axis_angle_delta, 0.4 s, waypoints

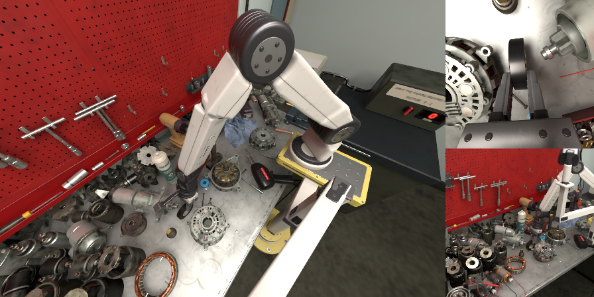R 370 372 70, 0 30 -95, 100 0 0, 17. Camera 156 421 639, 38 -48 -79, -79 -62 0

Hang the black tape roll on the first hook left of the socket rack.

position: 3.2 -4.1 13.0; rotation: 0.19 -0.98 0.11 24.5; gripper: 0.0
